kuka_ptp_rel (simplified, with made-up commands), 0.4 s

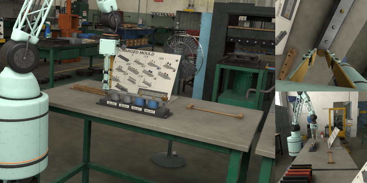R joints 30 18 141 0 22 -138, 422 -225 107, 0 0 -100, -95 -31 0, 43. Torso joints 83. Base. Camera -1044 -1097 481, 88 42 -23, 44 -89 8

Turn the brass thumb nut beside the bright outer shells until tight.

GRIP(24.7)
